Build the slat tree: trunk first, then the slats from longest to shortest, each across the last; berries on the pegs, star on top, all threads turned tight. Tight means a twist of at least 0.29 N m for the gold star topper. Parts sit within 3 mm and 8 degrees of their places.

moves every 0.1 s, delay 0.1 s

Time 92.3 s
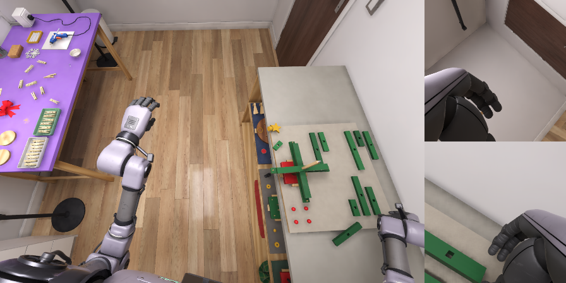C569 R690702239499599514600501505036t515521624i523572625m505573625r489540566l473538560e606626182 L446634332509572568470568432042t515482624i523424625m505425625r487424622l466424609e421651211 E513569

hold
hold
B503501500
B512503500
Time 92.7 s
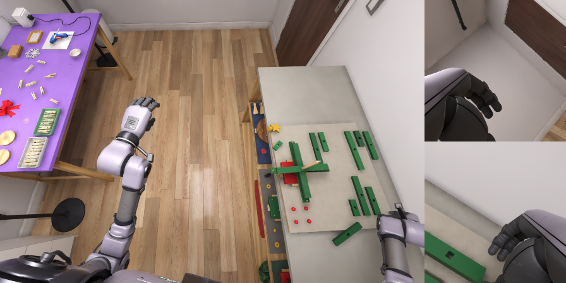C569 R690702239499599514600500505036t515521624i523572625m505573625r489540566l473538560e605626182 L446634332509572568470567432042t515482624i523424625m505425625r487424622l466424609e421651211 E513569

B524506500
B535509500
B545512500
B553515500
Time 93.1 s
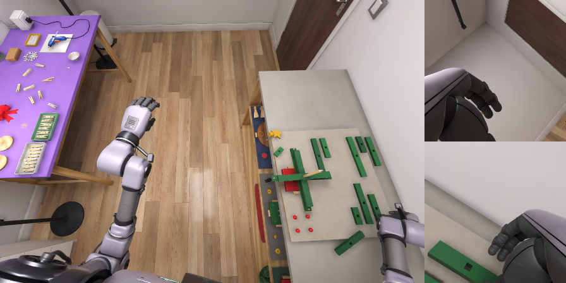C569 R691702243499599514600500506036t515521624i523572625m505573625r489540566l473538560e607626182 L445634332508572569471568432042t515482624i523424625m505425625r487424622l466424609e422650208 E513569

B560516500
B563517500
B565517500
B565518500
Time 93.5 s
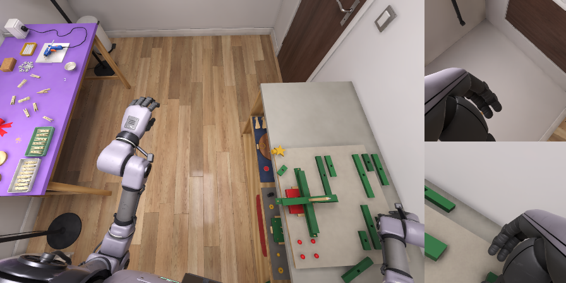C569 R691700245499599514600500506036t515521624i523572625m505573625r489540566l473538560e607625183 L445633334508572569471567432042t515482624i523424625m505425625r487424622l466424609e422649210 E513569

B562517500
B555515500
B549513500
B539510500
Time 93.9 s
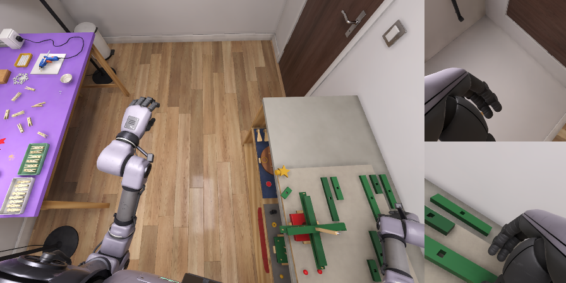C569 R693701244499599514600500506036t515521624i523572625m505573625r489540566l473538560e609625183 L448633334508572569471568432042t515482624i523424625m505425625r487424622l466424609e424650211 E513569

B528507500
B517504500
hold
hold
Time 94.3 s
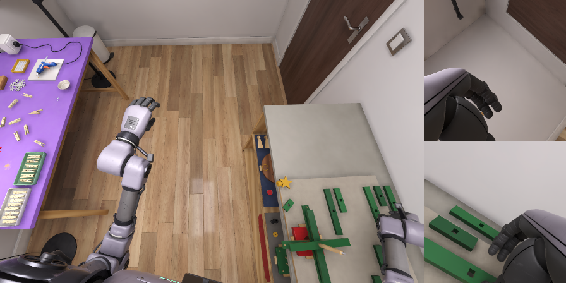C568 R695697246499599514600500506036t515521624i523572625m505573625r489540566l473538560e611622187 L449630335508572569471568432042t515482624i523424625m505425625r487424622l466424609e426646213 E513569

hold
hold
hold
hold
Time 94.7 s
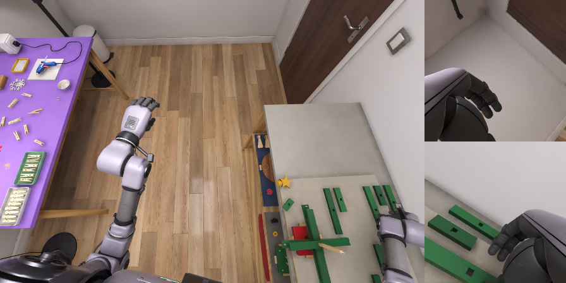C568 R692702243499599514600500506036t515521624i523572625m505573625r489540566l473538560e608627184 L447635332508572569471568432042t515482624i523424625m505425625r487424622l466424609e423651211 E513569

hold
E497500
E481497
E454493
E420488
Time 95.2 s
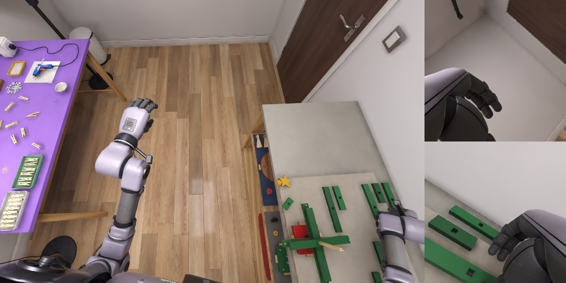C569 R693698244499599514600500508036t515521624i523572625m505573625r489540566l473538560e610622184 L445630328507572569472567432042t515482624i523424625m505425625r487424622l466424609e424647207 E511568

E388483
E365479
E351477
E347477
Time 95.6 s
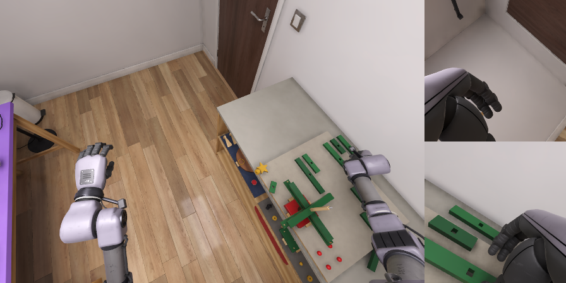C565 R674703319493599513588500547036t515521624i523572625m505573625r489540566l473538560e621627231 L413635299479572566502568426042t515482624i523424625m505425625r487424622l466424609e442652179 E484564

E354478
E372481
E399485
E433490
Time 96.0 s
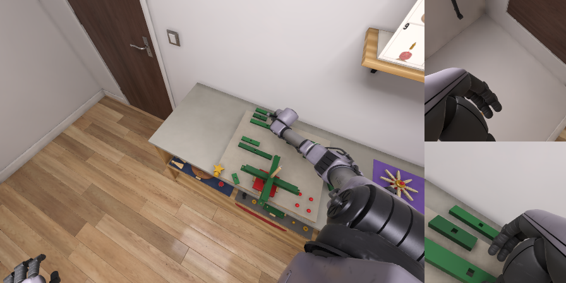C560 R591706403487599506544500590036t515521624i523572625m505573625r489540566l473538560e600631302 L392639234444572541545568441042t515482624i523424625m505425625r487424622l466424609e485655154 E450559

hold
hold
hold
hold
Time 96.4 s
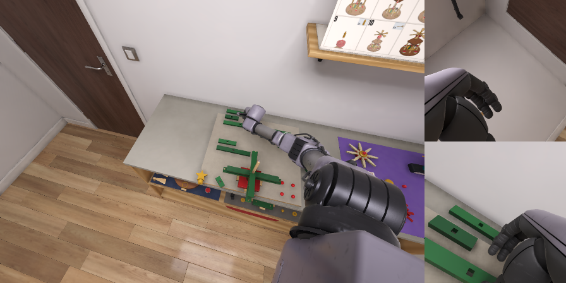C558 R551705418486599503523500597036t515521624i523572625m505573625r489540566l473538560e582630321 L394638209437572528557567453042t515482624i523424625m505425625r487424622l466424609e503654152 E440558

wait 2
R500501500
R500505500
R500510500
R500515499
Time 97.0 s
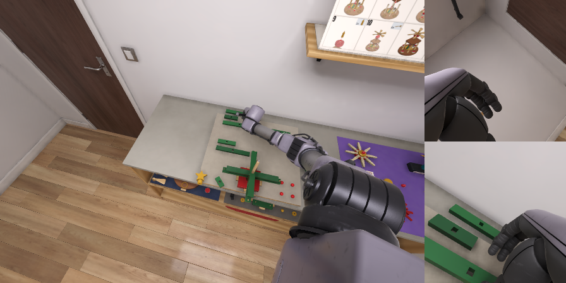C558 R550707419486599503522500597036t515521624i523572625m505573625r489540566l473538560e581630321 L395638209437572527557567453042t515482624i523424625m505425625r487424622l466424609e504654152 E440558

R499519499
R499519500
R499515500
R500510500
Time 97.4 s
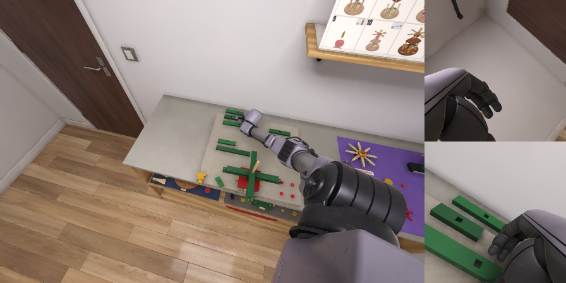C558 R550714419486599503522500597036t515521624i523572625m505573625r489540566l473538560e574633321 L395638209437572527557568453042t515482624i523424625m505425625r487424622l466424609e504654152 E440558

R501506499
R500503499
Rm500501501
hold
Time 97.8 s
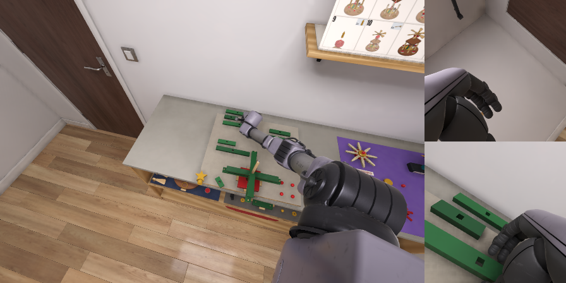C558 R550716419486599504522499597036t515521624i523572625m505572624r489540566l473538560e571634321 L395638209437572527557568453042t515482624i523424625m505425625r487424622l466424609e504654152 E440558

Ri500499500
Rt500504500i500496500m500497501
hold
Ri500496500m500497501
R500503498t500503500i500496500m500496500
Ri500496500
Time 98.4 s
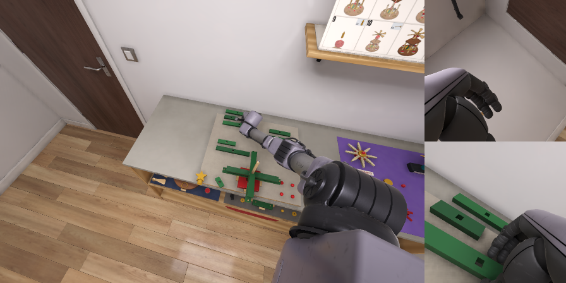C558 R550716419487599504522499597030t515525624i522568625m505570625r489540566l473538560e571634321 L395638209437572527557568453042t515482624i523424625m505425625r487424622l466424609e504654151 E440558

Rt500503500i500496500m500496500
Rt500500501i500498500
Rt500498500i500501500m500496500
Rm500495500
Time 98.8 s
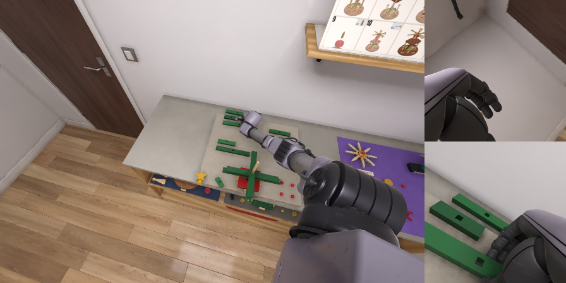C558 R550716419487599504522499597026t515526624i522565625m505569625r489540566l473538560e571634321 L395638209437572527557568453042t515482624i523424625m505425625r487424622l466424609e504654151 E440558

hold
Rm500495500
Rm500494500
hold
Rm500494499
Rm500493499
hold
